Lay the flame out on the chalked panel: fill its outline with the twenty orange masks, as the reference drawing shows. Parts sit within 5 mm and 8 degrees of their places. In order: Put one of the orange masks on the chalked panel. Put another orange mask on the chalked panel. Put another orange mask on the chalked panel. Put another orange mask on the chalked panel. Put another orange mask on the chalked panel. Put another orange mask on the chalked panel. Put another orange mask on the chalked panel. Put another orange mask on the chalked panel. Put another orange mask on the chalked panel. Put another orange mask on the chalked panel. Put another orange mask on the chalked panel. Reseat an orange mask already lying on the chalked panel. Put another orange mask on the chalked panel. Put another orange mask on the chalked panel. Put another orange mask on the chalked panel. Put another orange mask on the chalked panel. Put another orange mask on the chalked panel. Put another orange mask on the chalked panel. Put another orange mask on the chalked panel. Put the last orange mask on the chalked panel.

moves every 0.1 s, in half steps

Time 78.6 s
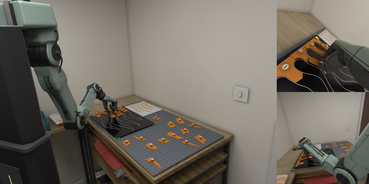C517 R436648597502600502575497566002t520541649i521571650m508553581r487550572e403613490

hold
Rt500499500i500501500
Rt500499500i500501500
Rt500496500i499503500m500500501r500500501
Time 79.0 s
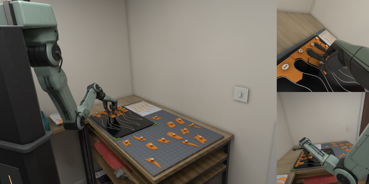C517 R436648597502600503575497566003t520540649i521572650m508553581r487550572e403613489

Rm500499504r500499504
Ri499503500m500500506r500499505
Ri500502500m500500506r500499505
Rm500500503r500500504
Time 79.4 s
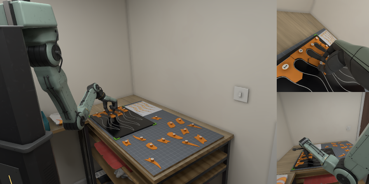C517 R436648597502600502575497566008t519537649i521576650m508552588r487548578e403613489

R500496500m500500502
R500494500t500498500i500501500m500500502
R500490500t500496500i499504500
R500488498
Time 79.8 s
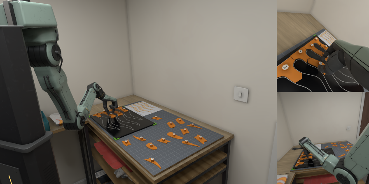C517 R436646597502600503575496566012t519534649i521578650m508552590r487549580e403613490

R501484498499502502500
R506480492499504502500
R521478477500512500500
R537482458500520498500
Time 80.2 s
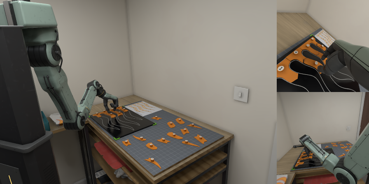C517 R438642594502600502578497562014t519533649i520579650m508552590r487549580e404613490

R555488438500530500500
R568494422500538500500
R574500415498542500500
R578500412498544500500
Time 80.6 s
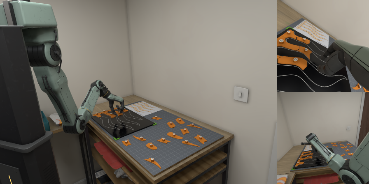C517 R454641576502600502593498536014t519533649i520579650m508552590r487549580e405615483

R580500411498546500500
R578500412498546499500
R578502412498544499500
R578502412498544499500
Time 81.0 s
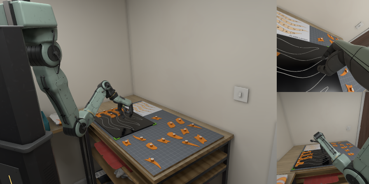C517 R471641556502600501600498502014t519533649i520579650m508552590r487549580e408616478

R580502411498546499500
R580500411498546499500
R580500411498544500500
R580500411498544500500
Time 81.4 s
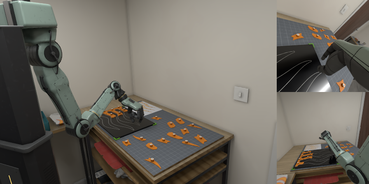C517 R489641536501600500595499468014t519533649i520579650m508552590r487549580e412616476

R579502409498546499500
R578502412498546499500
R578500412498544499500
R580500411498544499500
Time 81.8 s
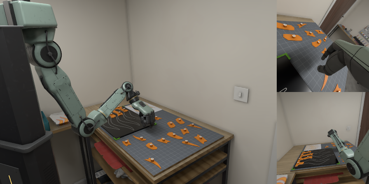C517 R506641517501600499579498438014t519533649i520579650m508552590r487549580e420615476

R580504413498544499500
R577508416498544499500
R565512427498538499500
R552516442500528498500
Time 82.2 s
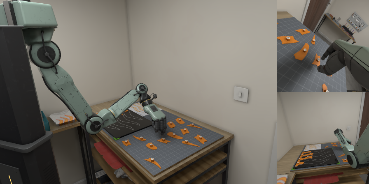C517 R521643499501600498557498418014t519533649i520580650m508552590r487549580e431611477

R532516464500518498500
R516516482498510500500
R507512494
R502510500500500498500
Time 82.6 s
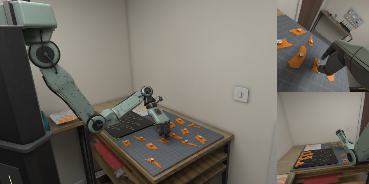C517 R525646496501600498551498414014t519533649i520580650m508552590r487549580e434610477

hold
hold
hold
R500510502t500503500i500497500
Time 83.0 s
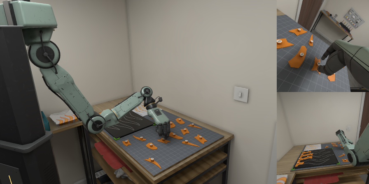C517 R525647496501600498551497414014t519533649i520579650m508552590r487549580e434610476

R503520503t500506499i500497499m500500499r500500499
R502520501t500503500i500499500m500500499r500499500
R500514500t500504500i500497500m500501500
R500510500t500503500i501495501m500500501r500500501
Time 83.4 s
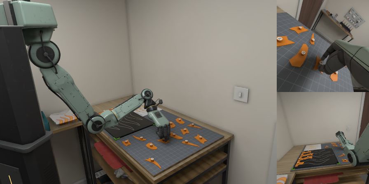C517 R525651496501600498551497414008t520537649i521576650m508553589r487548580e433611476

R500504500t500504500i500496500
Rt500504500i501495500
Rt500502500i500498500
Rt500502499i501495499m500500498r500500498
